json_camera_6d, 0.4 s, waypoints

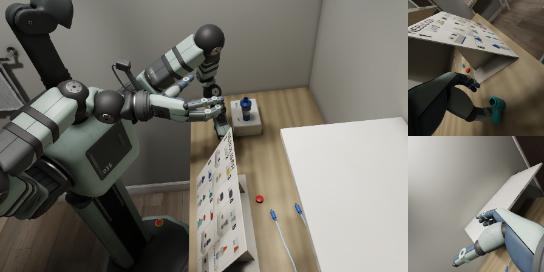R 0 -97 631, 79 -48 38, 62 58 -53, 81, tips 13 -10 103, 18 89 104, 3 90 105, -11 90 102. L 73 26 1187, 11 70 70, -35 -64 69, 47, tips 13 -9 104, 20 -69 105, 6 -69 106, -8 -34 55. Base. Camera 1755, -12 -70 -70
{"right": {"position": [0.000, -0.097, 0.631], "rotation": [-0.034, -0.652, -0.757, 0.617, 0.583, -0.529], "gripper": 0.081, "thumb": [0.013, -0.010, 0.103], "index": [0.018, 0.089, 0.104], "middle": [0.003, 0.090, 0.105], "ring": [-0.011, 0.090, 0.102]}, "left": {"position": [0.073, 0.026, 1.187], "rotation": [-0.931, 0.319, -0.174, -0.347, -0.637, 0.689], "gripper": 0.047, "thumb": [0.013, -0.009, 0.104], "index": [0.020, -0.069, 0.105], "middle": [0.006, -0.069, 0.106], "ring": [-0.008, -0.034, 0.055]}, "base": [0.000, 0.000, 0.000]}

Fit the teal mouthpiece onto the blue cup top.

{"right": {"position": [0.000, -0.097, 0.631], "rotation": [-0.034, -0.652, -0.757, 0.617, 0.583, -0.529], "gripper": 0.081, "thumb": [0.013, -0.010, 0.103], "index": [0.018, 0.089, 0.104], "middle": [0.003, 0.090, 0.105], "ring": [-0.011, 0.090, 0.102]}, "left": {"position": [0.074, 0.025, 1.189], "rotation": [-0.935, 0.313, -0.169, -0.339, -0.639, 0.690], "gripper": 0.047, "thumb": [0.013, -0.009, 0.104], "index": [0.020, -0.069, 0.105], "middle": [0.006, -0.069, 0.106], "ring": [-0.008, -0.034, 0.055]}, "base": [0.000, 0.000, 0.000]}
